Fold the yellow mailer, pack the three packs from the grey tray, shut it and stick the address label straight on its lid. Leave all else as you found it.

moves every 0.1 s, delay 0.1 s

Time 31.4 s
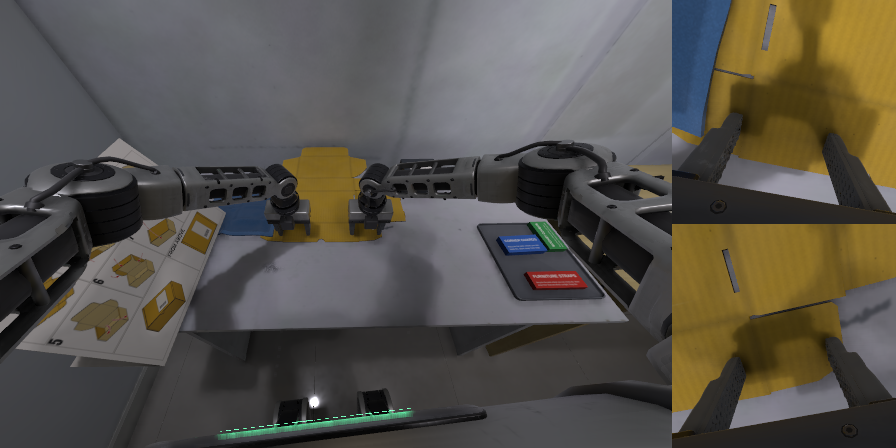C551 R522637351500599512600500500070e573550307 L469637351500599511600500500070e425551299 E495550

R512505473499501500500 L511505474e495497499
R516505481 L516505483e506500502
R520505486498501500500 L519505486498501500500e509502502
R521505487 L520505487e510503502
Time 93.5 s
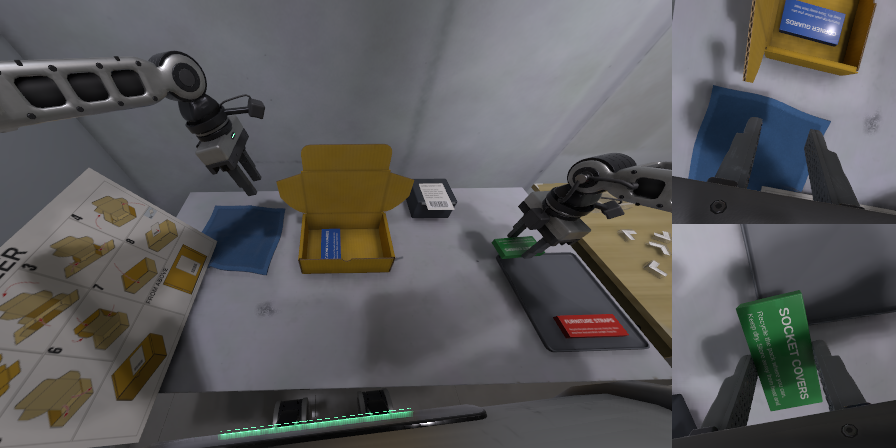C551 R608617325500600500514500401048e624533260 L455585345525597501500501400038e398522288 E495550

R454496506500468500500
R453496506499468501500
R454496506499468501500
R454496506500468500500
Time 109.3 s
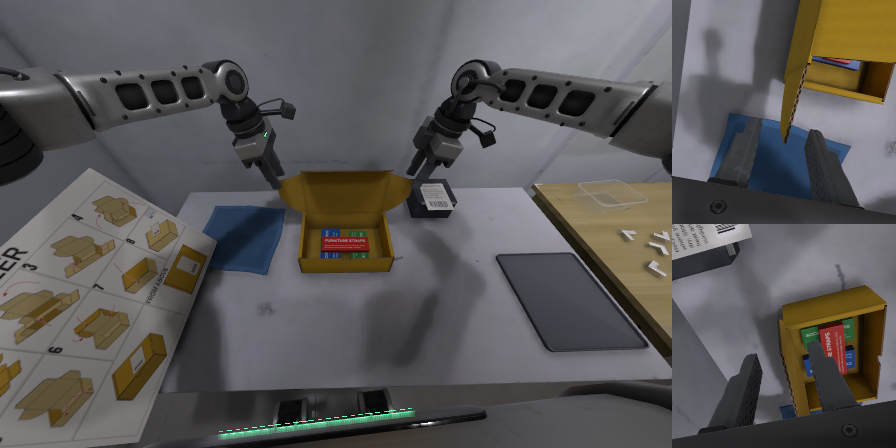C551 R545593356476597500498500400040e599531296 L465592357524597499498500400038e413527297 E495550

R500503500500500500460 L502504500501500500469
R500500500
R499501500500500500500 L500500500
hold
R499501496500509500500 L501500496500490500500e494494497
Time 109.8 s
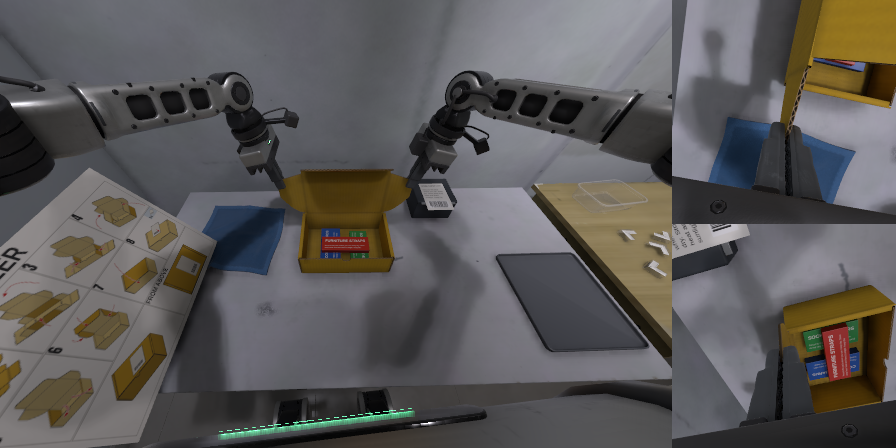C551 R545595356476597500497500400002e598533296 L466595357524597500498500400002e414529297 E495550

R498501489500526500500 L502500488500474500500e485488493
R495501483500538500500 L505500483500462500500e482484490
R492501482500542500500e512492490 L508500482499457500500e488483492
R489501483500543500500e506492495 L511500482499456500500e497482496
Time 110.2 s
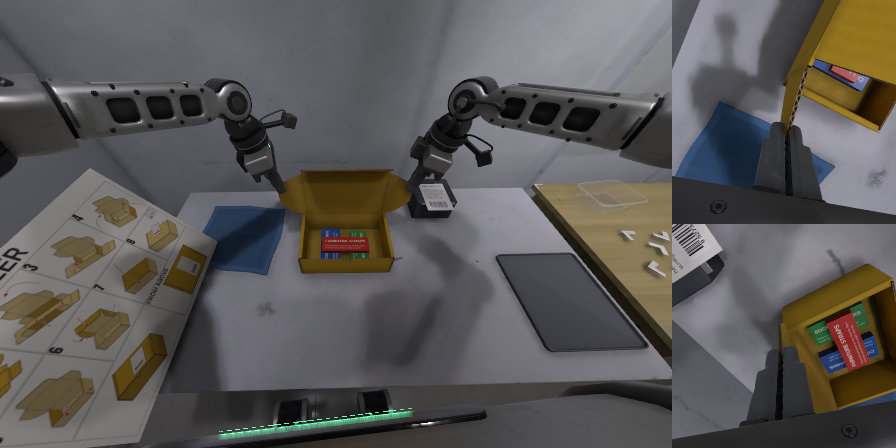C551 R544595352477597509465500406002e603532293 L467595353523597509532501405002e409525295 E495550

R487502483500543500500e500494500 L514501483500456499500e505482500
R485503483501543500500 L516502484500457499500
R484504485502541501500 L517503485502459499500
R484506486504538502500 L517505486504461498500e516496507
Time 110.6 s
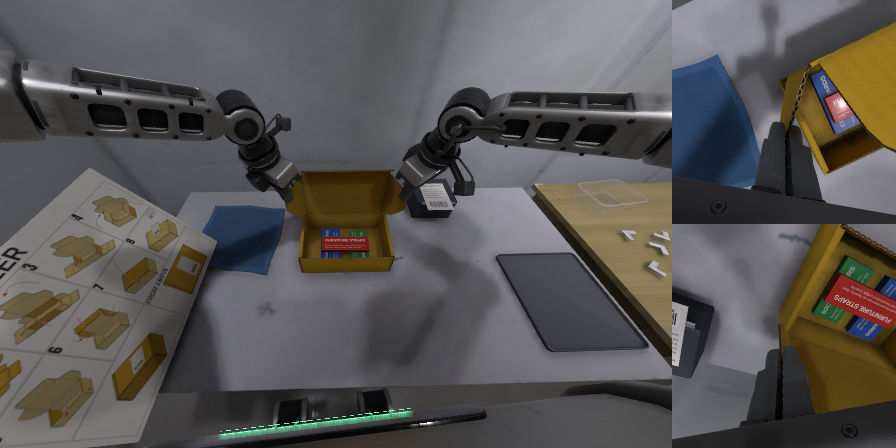C551 R539595345487597523416502446002e604529292 L472595345513597522583501445002e409517294 E495550

R485508486508533503500 L516508486508466497500e513504507
R488511486511528503500 L514510487511472497500
R493515485514518503500 L509514486514482497500
R498518484517507501500 L504517485516493499500
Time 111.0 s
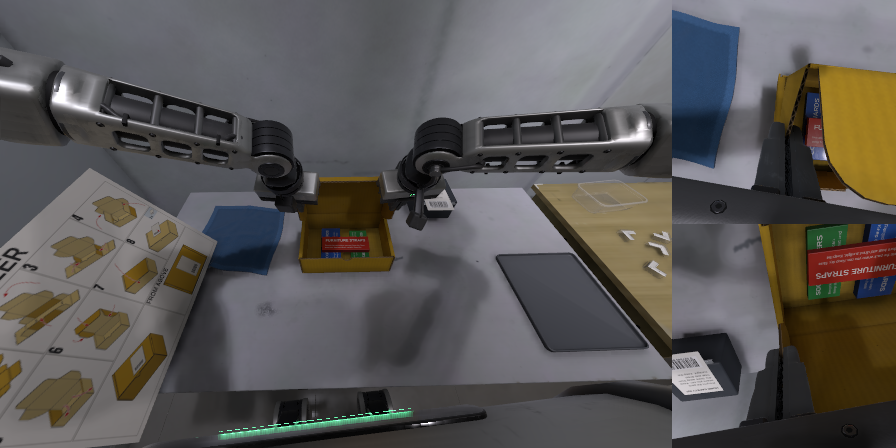C551 R533597340499592540400501494002e600531295 L478598340501592540600501494002e416517297 E495550

R500521484517501500500 L500520485516498500500
R500523485516500500500 L500522486515499500500
R500520488512500500500e493514503 L500520489511499501500
R500516492506500499500e490500508 L500517493505499501500
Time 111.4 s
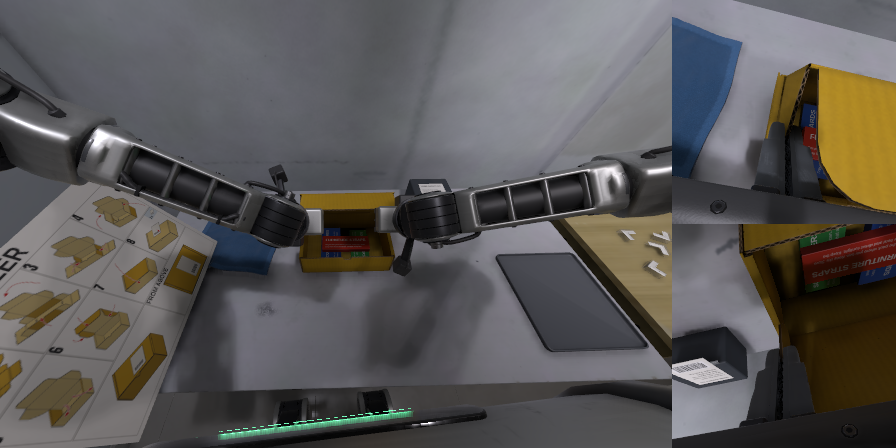C551 R532604334500575566400499500002e600540294 L479604334501575567600500499002e418525299 E495550

R494515492502500500500e480489516 L500514495501499500500
R487516489501499502500e459467529 L500513496501499500500
R494513493502498499512e437443534 L500512497503500500500
R505507500502498497500e447450521 L501508498e500511499
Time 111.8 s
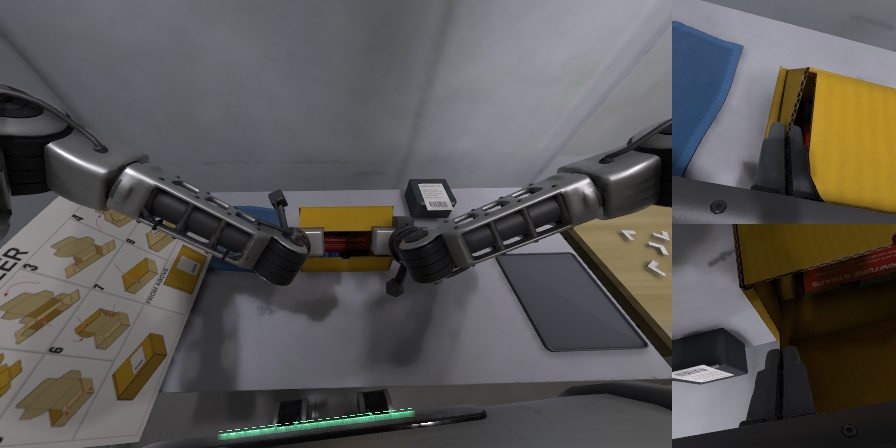C551 R530609331500567574400497502003e590535302 L479609331499567574600500501002e420531300 E495550

R507502503e477474506 L502504499499501501500
hold
R501500500
R501505490495500499500e507506498
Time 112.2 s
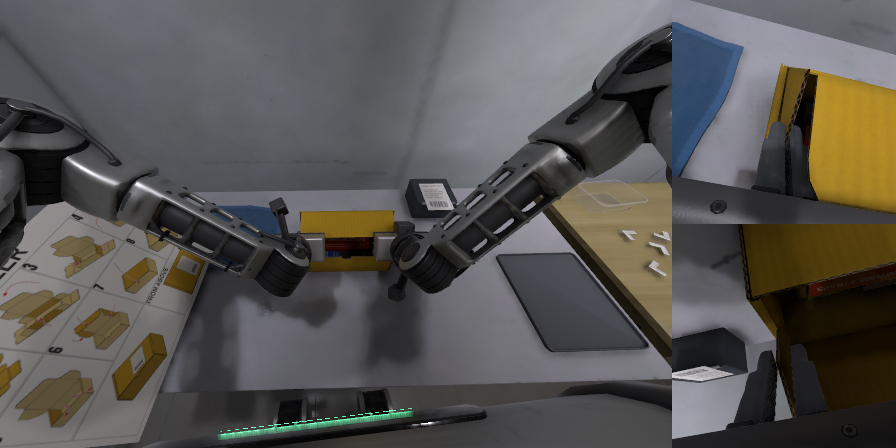C551 R532610331500565576400500501014e577522307 L479610331499564577600500501002e421534300 E495550

R502512476490500499500e518514496
R513509479488493498500e534504486
R525497492488483495500e554486470
R532490500488478494500e567482454
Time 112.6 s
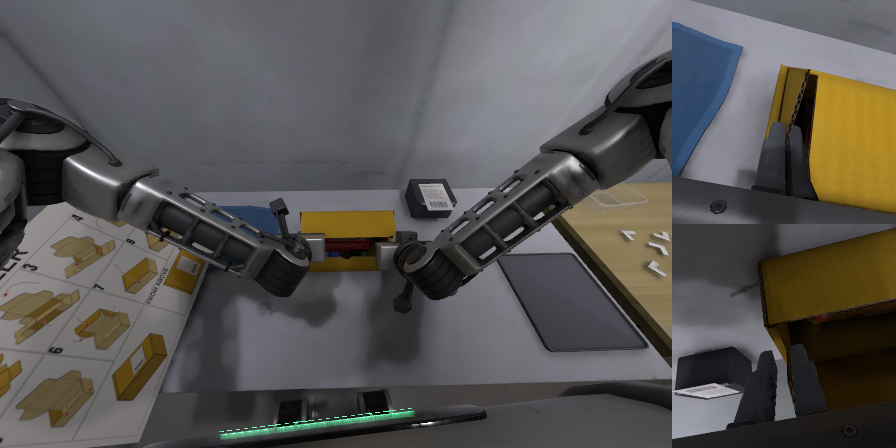C551 R534613324499574567400501497014e585524304 L479610331500564577600500501002e421534300 E495550

R527485502488477494500e561485449
R514476503488476494500e539482458
R502467504489476494500e519476471
R498465504489476494505e508474480
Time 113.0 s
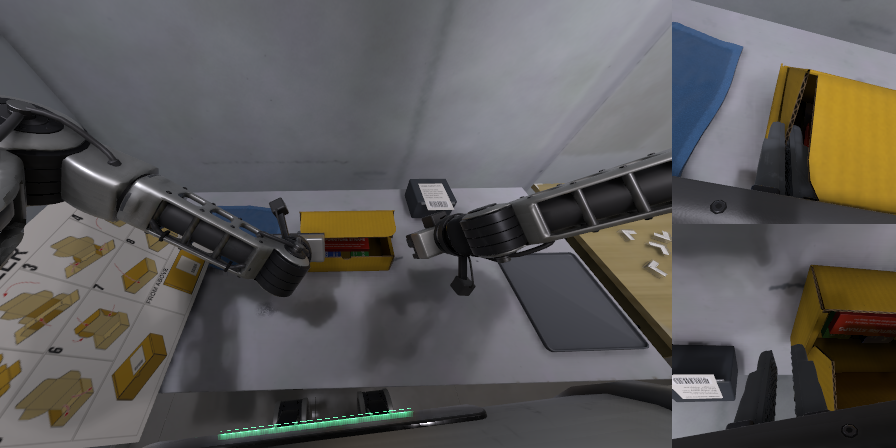C551 R544607324486586550407506463014e609516284 L479610331499564576600500501002e421534300 E495550

R495467503488476493500e500479490
R491469504488475493500e495487500
R487470503487474493523e492496508
R474478504485470492500e478503527
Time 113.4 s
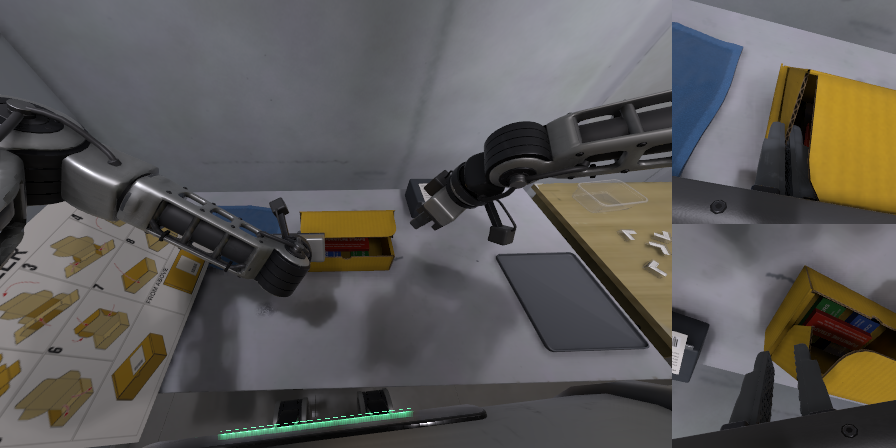C551 R542591326480594529427505432019e610508279 L479610331499564577600500501002e421534300 E495550

R453491505482464490521e450503550
R439499507480461489500
R435502507480460490504
R441513504484468493500
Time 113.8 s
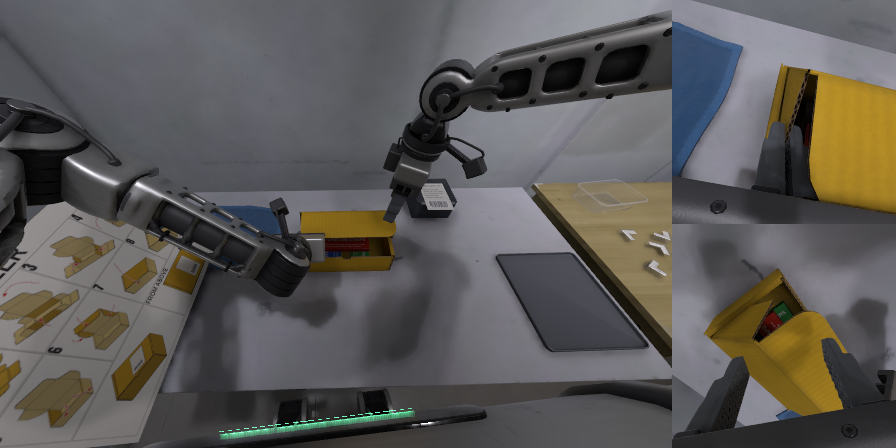C551 R524585329488599494470491405064e590508297 L479610330500564576600500501002e421534300 E495550

R450531501491482496500 L500502501498501500512
R467531501497493498500
R487516502
hold
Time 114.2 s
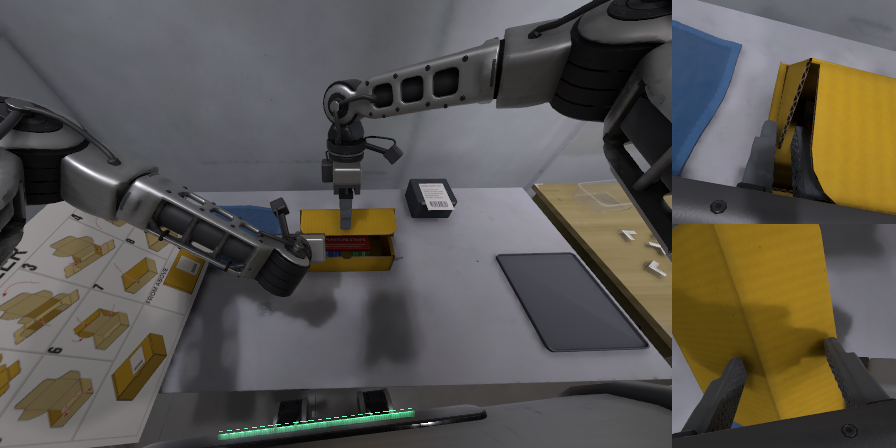C551 R503594329500597475499475403068e563518310 L480610330500565576600500500014e421534300 E495550

hold
L499504492496500500500
R501502500500500500500 L498511478491500500508
L490511478486500497500
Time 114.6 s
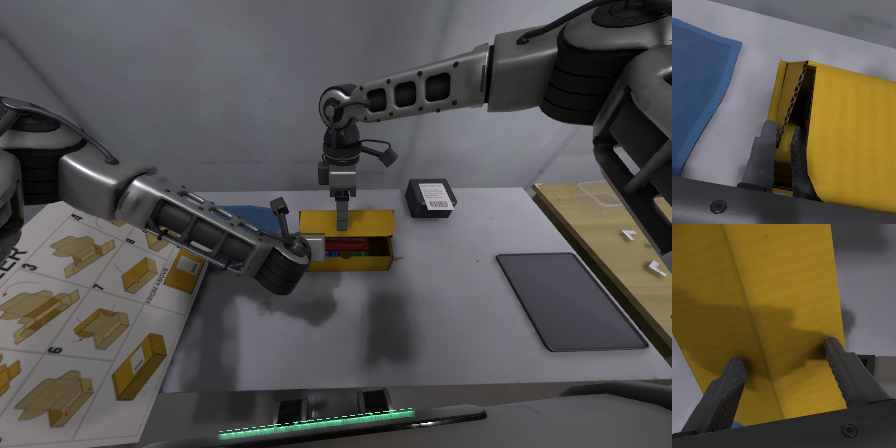C551 R502595330500597476500476403068e562518310 L479611329500567574600500500014e420534300 E495550

L478505492482501493508e462483486
Re500499500 L469500502479501491500e450478476
L467498504479502490525e450484470
L477501512479502492500e469491479
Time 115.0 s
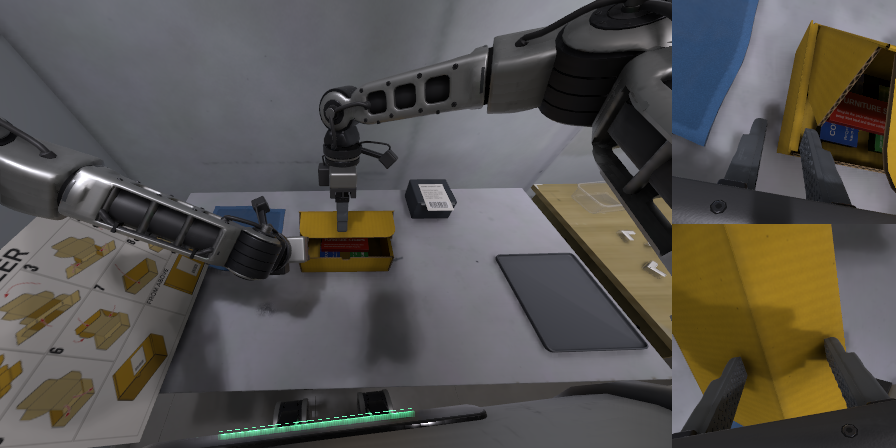C551 R502596330500597476500476403068e562519310 L471614324507584554600492500030e406530294 E495550

L491507524478503496524e496499497
Re501501500 L500512531477503499500e516506511
L502513532477503500500
L503514522483503499500
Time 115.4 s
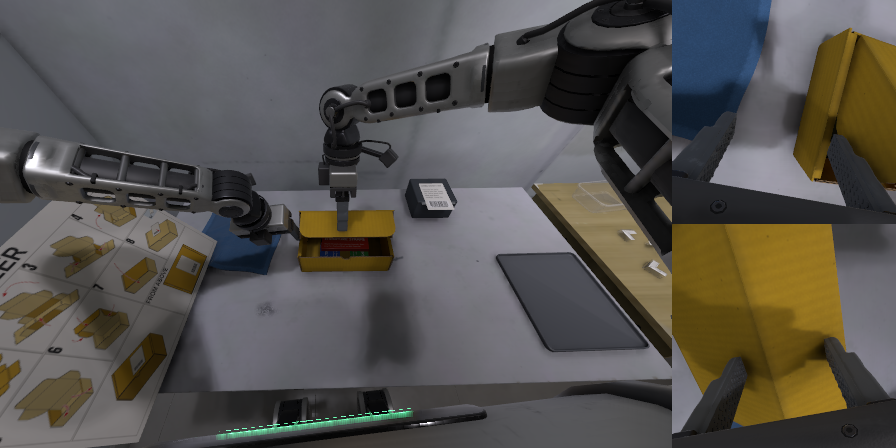C551 R502596330500597476500476403068e562518310 L465617333514596524599485501080e402529291 E495550

L502517508
L500514501
L499509499500500501500
hold
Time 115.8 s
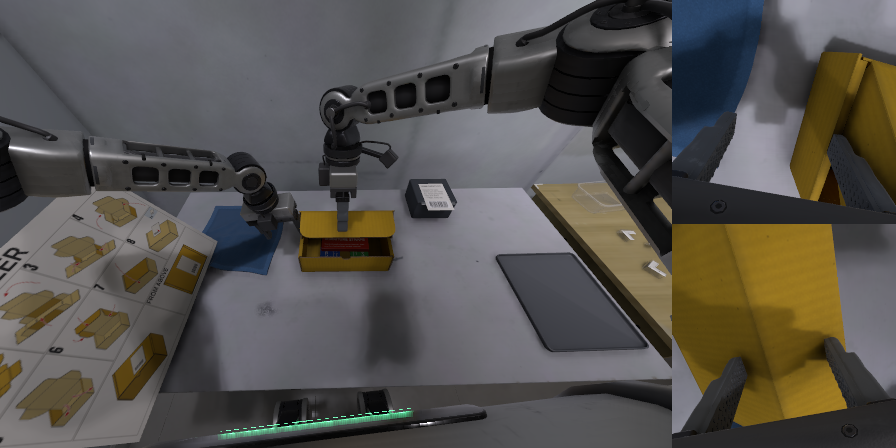C551 R503596330500597476500476403068e562519310 L466621340517598509599483500079e407534295 E495550

hold
R500505501508500500497
R500510501515500500495
R500512501517500500500e503484496
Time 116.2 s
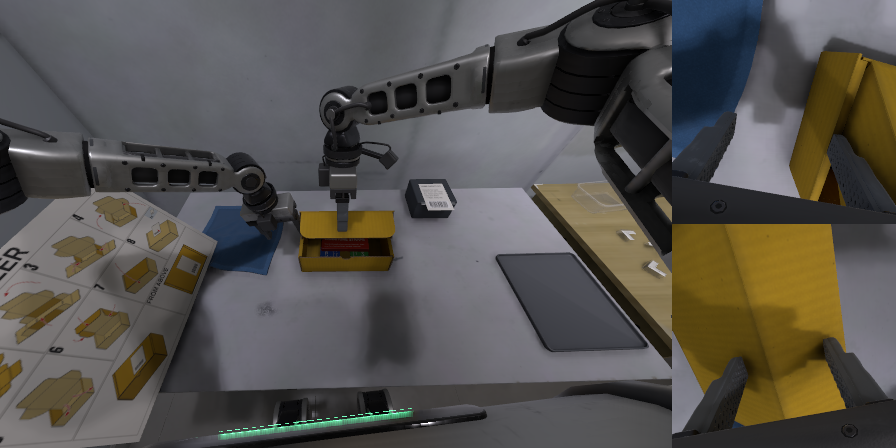C551 R502596330500598481500481402065e563518310 L466621340518598509598482500079e407534294 E495550

R501513501518500500494
R501515501524500500500
R501518502529500500491
R501518503530500500500e480492499
